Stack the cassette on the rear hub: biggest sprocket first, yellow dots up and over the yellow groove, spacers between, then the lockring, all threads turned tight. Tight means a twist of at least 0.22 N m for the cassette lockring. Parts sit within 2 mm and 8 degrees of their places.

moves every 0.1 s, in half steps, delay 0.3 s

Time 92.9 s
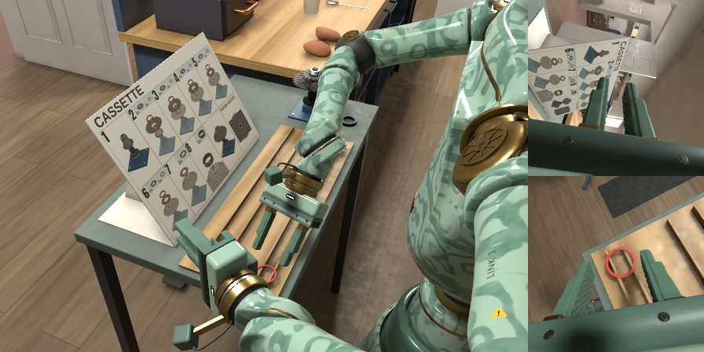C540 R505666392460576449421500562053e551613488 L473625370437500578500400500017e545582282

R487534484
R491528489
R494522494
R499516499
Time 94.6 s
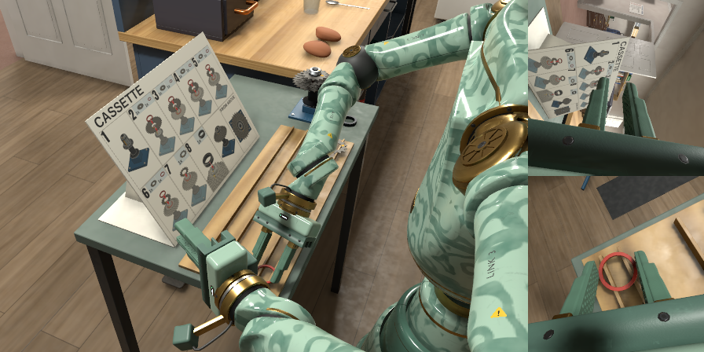C540 R502675389460575448421500562041e552618484 L473625370437500578500400500017e545582282

R523470607500508500500e533472597
R524476617500508500500e544470600
R526478619501508499500
R526478619501508499500
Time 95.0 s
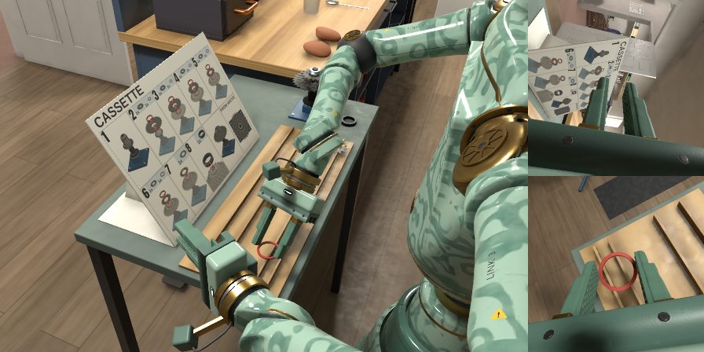C540 R505665402457575450424500565041e556612500 L473625370437500578500400500017e545582283

R526478619500510500500
R527478620499510499500
R526478622499508499500e584462577
R525478620501508499500e588456570
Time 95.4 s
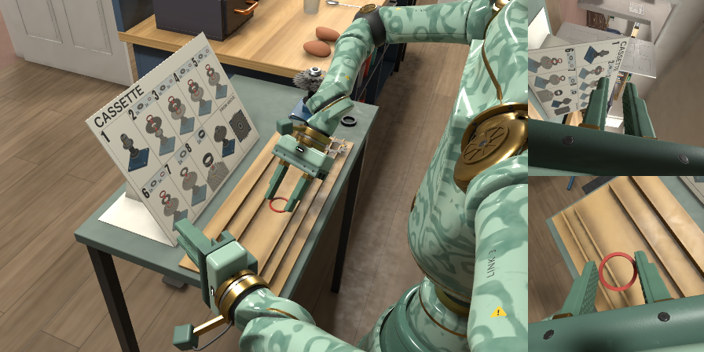C540 R510660428454575453428499569041e570607521 L473625370437500578500400500017e545582283

R526478619501508499500e592458560
R526476619500508500500
R526478622500510500500
R525478623500510500500
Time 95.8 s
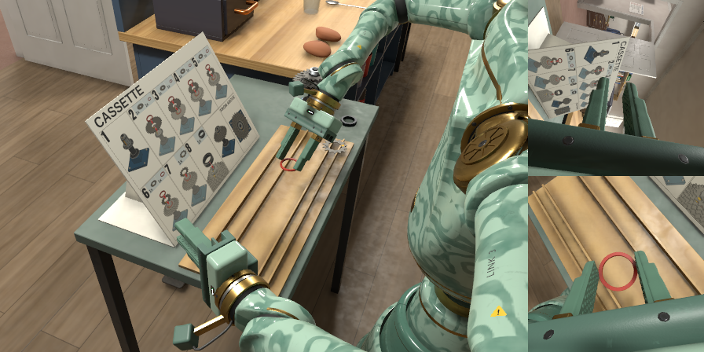C540 R516656454451575456433500574041e589599536 L473625370437500578500400500017e545582283

R525478620500508500500
R525478620501508499500
R525478623501510499500
R526478622500510500500
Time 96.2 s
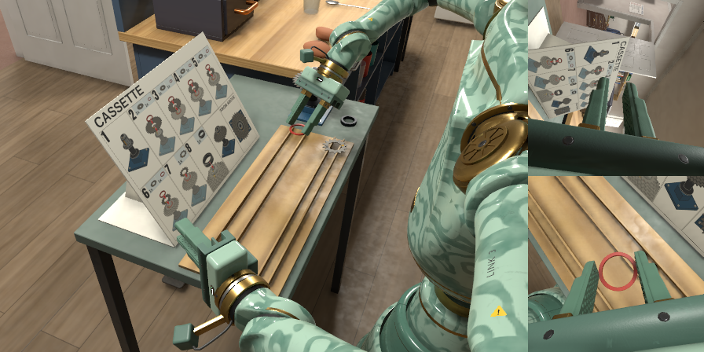C540 R522650483448575459438500579041e611593543 L473625370437500578500400500017e545582283

R525478620500510500500
R523482616501508499500
R522488603501508499500
R520494590500508500500
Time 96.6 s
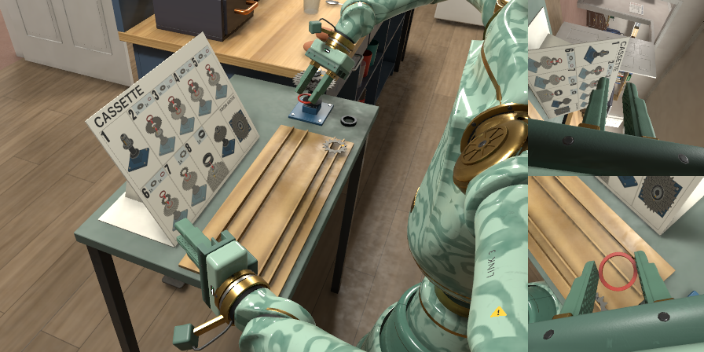C540 R527646506446575463443500582041e628590544 L473625370437500578500400500017e545582283

R519498583500506500500
R516502575501506499500
R512508551
R506512528501502501500
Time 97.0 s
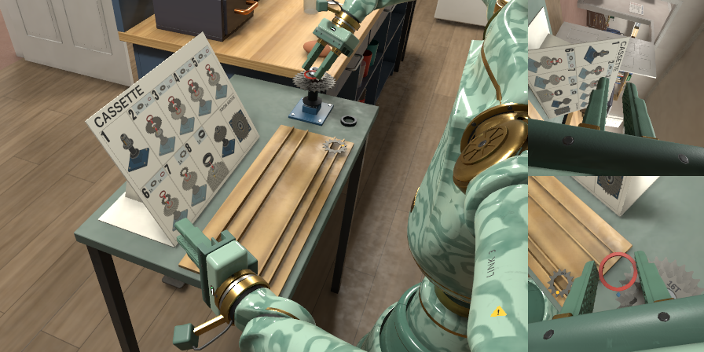C540 R532643530444575466448500586041e635589543 L473625370437500578500400500017e545582283

R503508511
hold
hold
hold
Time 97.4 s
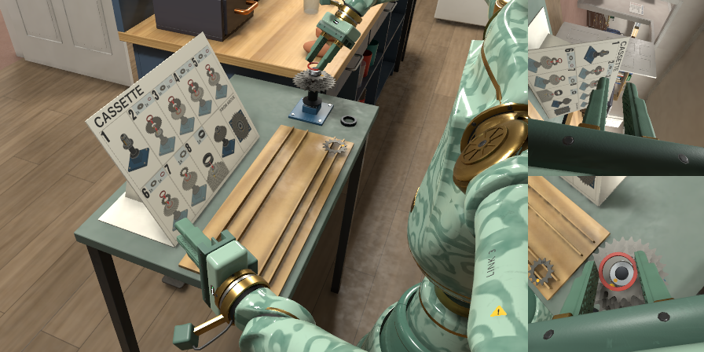C540 R533645538443575467450500586041e635590543 L473625370437500578500400500017e545582283

R500504500
R500508500
R500510500
R500510500
R500510500
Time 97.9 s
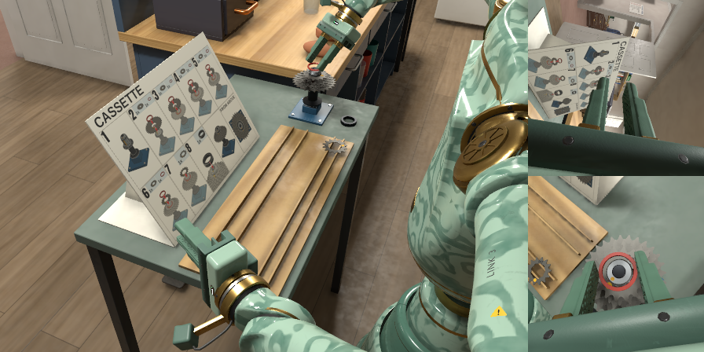C540 R534646538443575467450500587041e635590543 L473625370437500578500400500017e545582283

R500510500
R500510500
R501508499
R501506499
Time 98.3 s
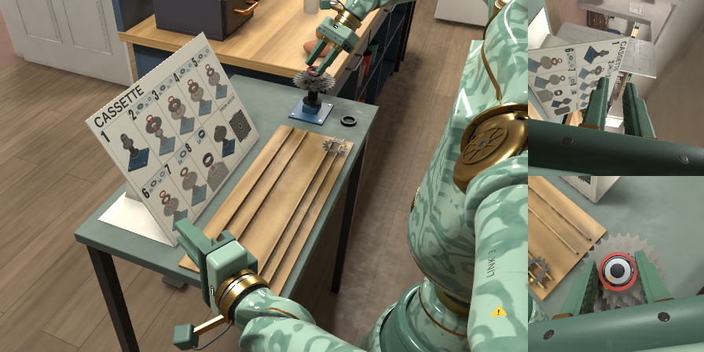C540 R533648538443575467450500587041e635590543 L473625370437500578500400500017e545582283

hold
hold
hold
hold
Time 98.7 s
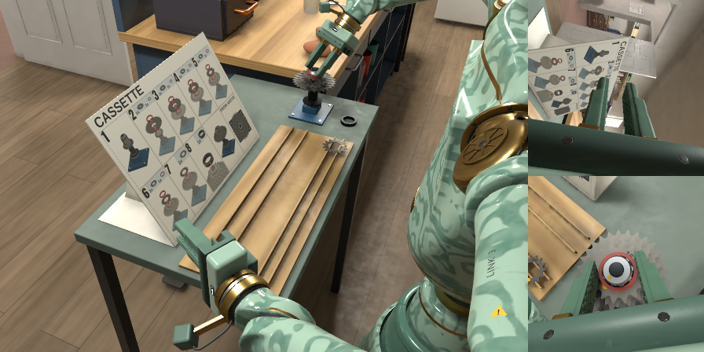C540 R533650538443575467450500587041e634591543 L473625370437500578500400500017e545582283

hold
R500496500
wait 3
R501500499500500500512
hold
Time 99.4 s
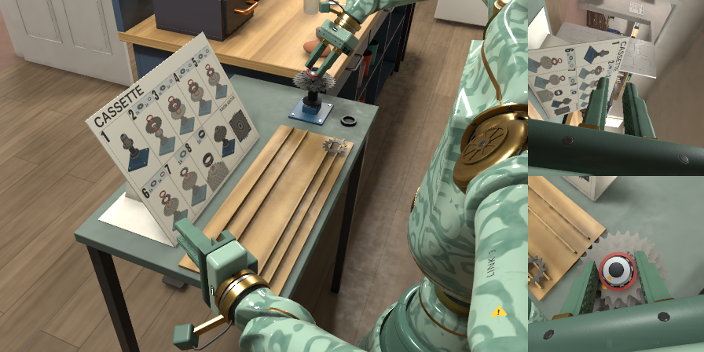C540 R533649538443575467450500587041e634591543 L473625370437500578500400500017e545582283

hold
hold
R506486503
R516464504
R524458479501492499517
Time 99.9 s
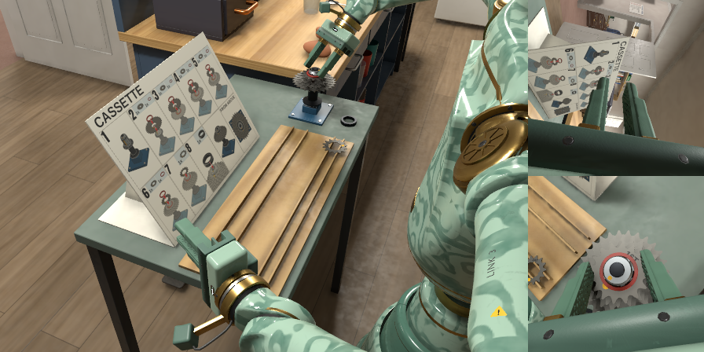C540 R533649538443575467450500587053e635591543 L473625370437500578500400500017e545582283

R529476428501482496500
R531496392501474496500
R531508378501470496500
R529526383501472496500
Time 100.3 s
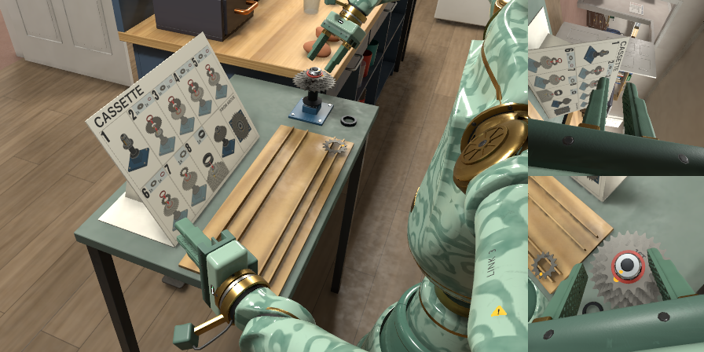C540 R538643531446576464445500583070e639589542 L473625370437500578500400500017e545582283

R526550399501476496500e480502506
R522570418503478497500
R518578431501482499500
R517576443500486497500
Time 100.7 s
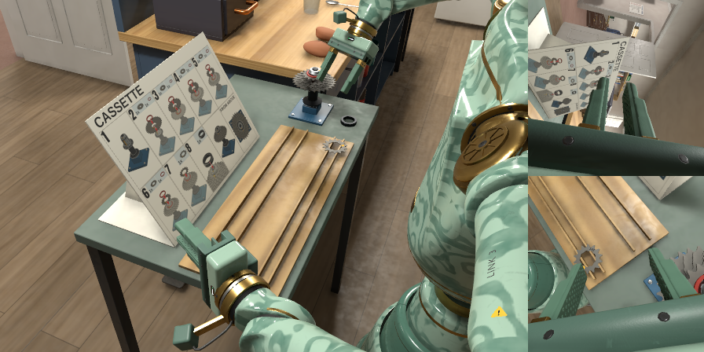C540 R544649507456579456429500571070e638590543 L473625370437500578500400500017e545582283

R514556460501490499500
R508534477
R504514490
hold
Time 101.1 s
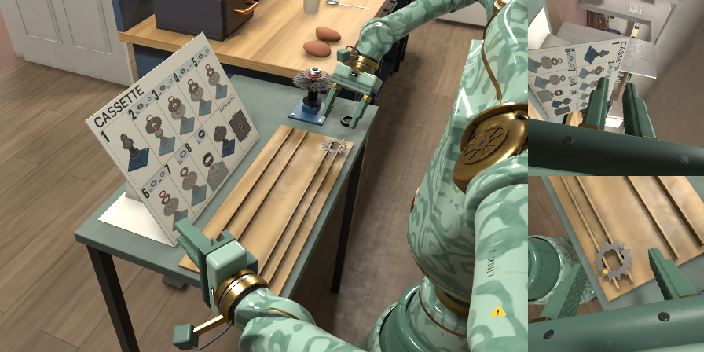C540 R547665495462580453422500562070e631593544 L473625370437500578500400500017e545582283

hold
R494516494
R489532486500498500500
R489534486
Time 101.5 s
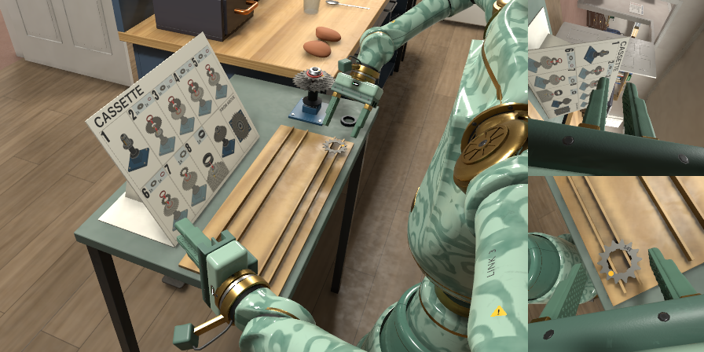C540 R548667494463580453422500562070e631594544 L473625370437500578500400500017e545582283

R491530489
R496522493
R500518497
hold
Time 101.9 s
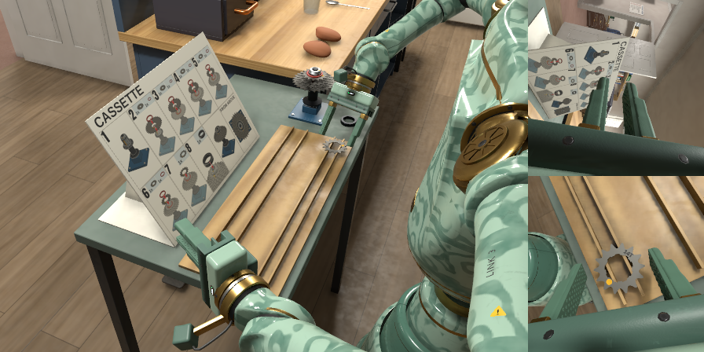C540 R545674491463580453421500561070e625597544 L473625370437500578500400500017e545582283

hold
hold
R500500500500500500485
hold
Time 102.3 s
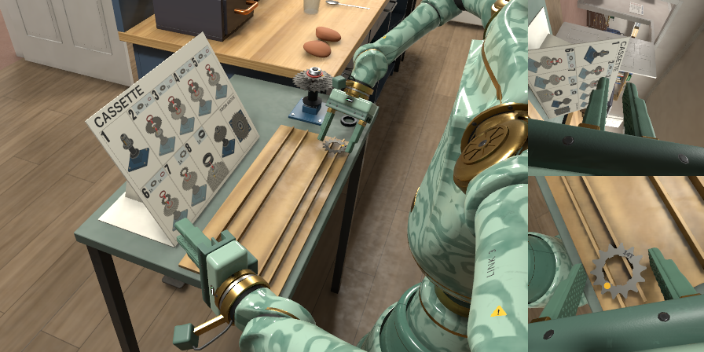C540 R545676491463580453421500561070e624598544 L473625370437500578500400500017e545582283

hold
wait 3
R500472500
R500442500
R499424507500502500500
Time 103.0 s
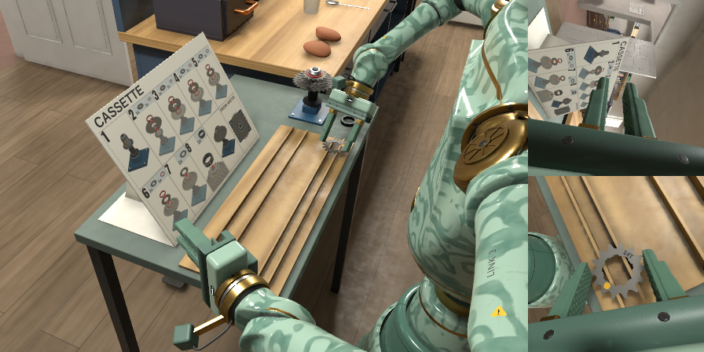C540 R545676491463580453421500561058e624598544 L473625370437500578500400500017e545582283

R494418520500506500500
R485420555500518500500
R476428589499528499500
R472436608500534500500
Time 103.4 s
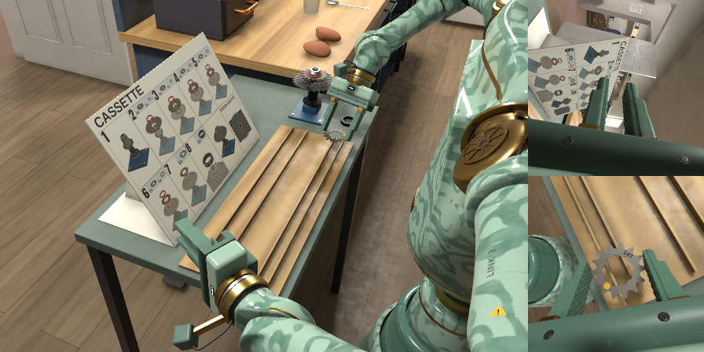C540 R545664492462580453422500562058e629593544 L473625370437500578500400500017e545582283

R472444610500534500500
R475460602500532500500
R476476595500530500500
R478490591501530501500
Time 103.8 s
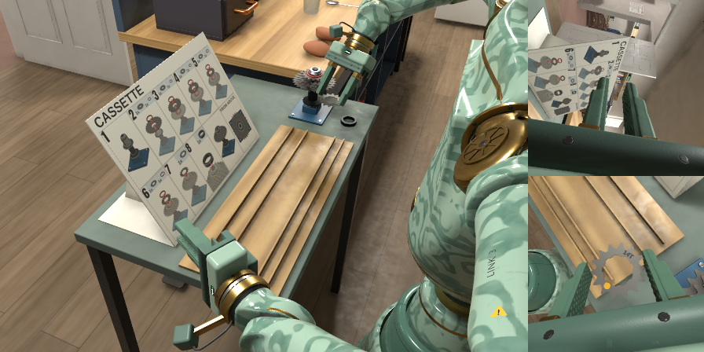C540 R540648511453580462437500578058e637589543 L473625370437500578500400500017e545582283

R481500582501528501500
R487508558503520500500
R493512533501510499500
R496510513
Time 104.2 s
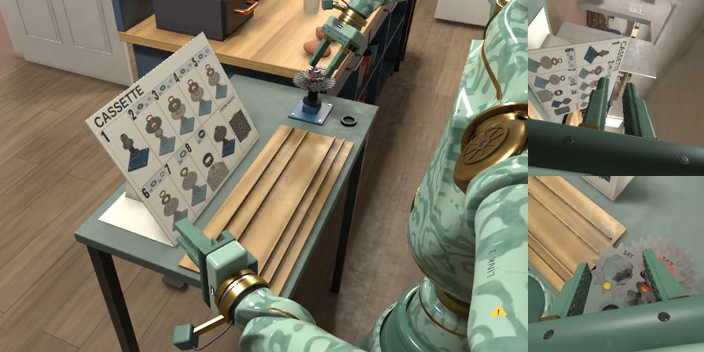C540 R535643532446580473456500590058e637589543 L473625370437500578500400500017e545582283

hold
hold
hold
R503504500501502501500
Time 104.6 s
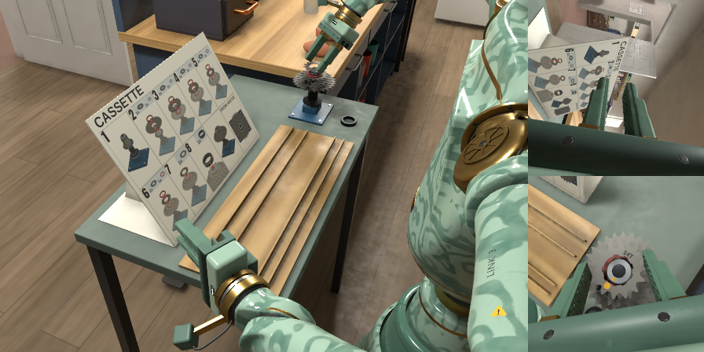C540 R533645538445580477462500593058e635589543 L473625370437500578500400500017e545582283

R501508501
R501510501
R501512499
R501512499
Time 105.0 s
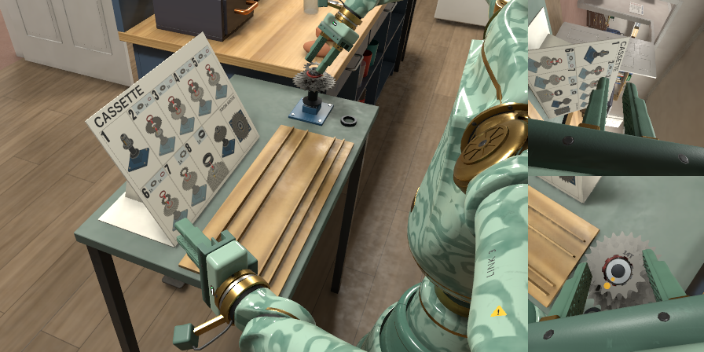C540 R533646538444580478463499593058e636589543 L473625370437500578500400500017e545582283

R501510499
R500506500
hold
hold
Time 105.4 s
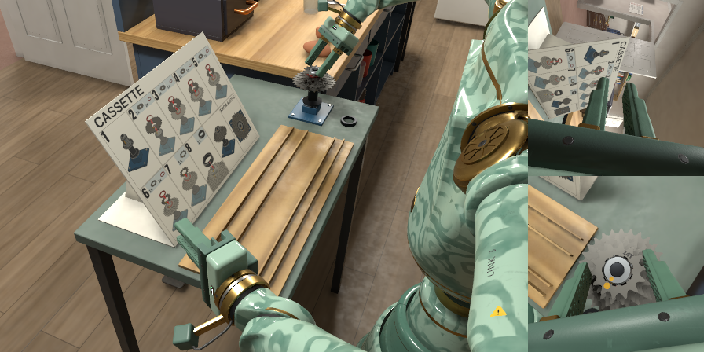C540 R533649538444580478463499593058e635590543 L473625370437500578500400500017e545582283

hold
R501498499500500500512
hold
hold
hold
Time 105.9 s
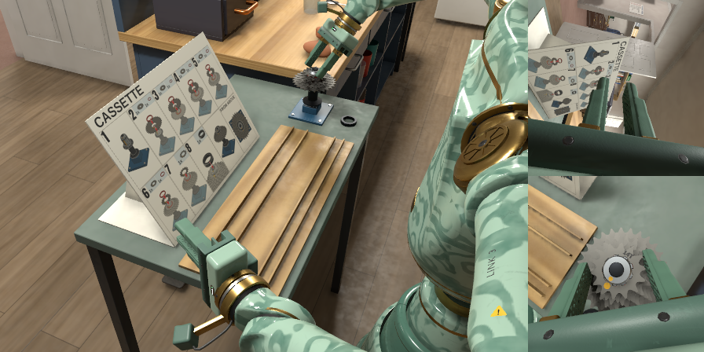C540 R533649538444580478463500593070e635590543 L473625370437500578500400500017e545582283

R506488503
R516468504
R540462494500500500483
R572476476499498501500
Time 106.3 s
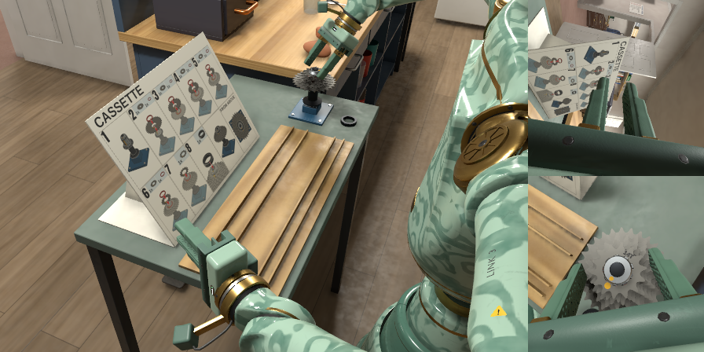C540 R534648538444580478463500593070e636590543 L473625370437500578500400500017e545582283

R597492461
R607504454499498501500e606500456 Le499500499
R589530459
R555566473
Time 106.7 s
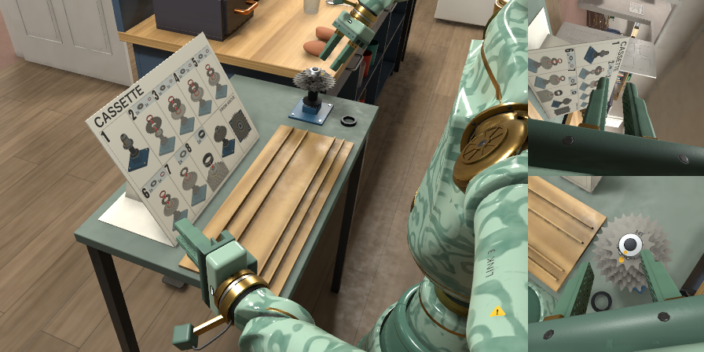C540 R548643534443579478463499593053e651587539 L473625370437500578500400500017e545582283

R527592487
R511598494
R507584499499500501500
R507562499
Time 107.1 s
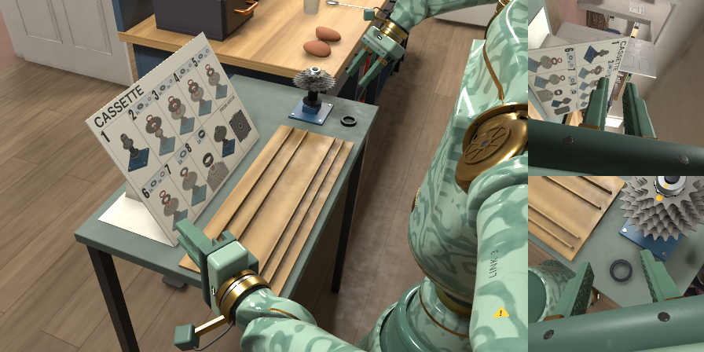C540 R561659528443579477462500592053e661588534 L473625370437500578500400500017e545582283

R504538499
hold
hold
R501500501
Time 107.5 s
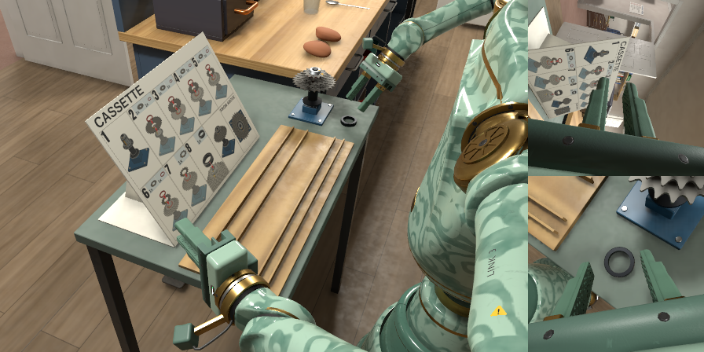C540 R562670528443578476462500592053e656589537 L473625370437500578500400500017e545582283

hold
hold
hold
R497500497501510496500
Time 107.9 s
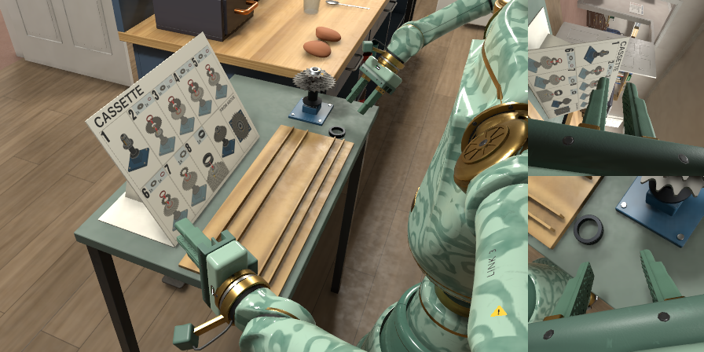C540 R562671528443579477462500592053e656589537 L473625370437500578500400500017e545582283

R493500496503522492500
R490500493503534489500
R491502492503544486500
R490502493501550484500
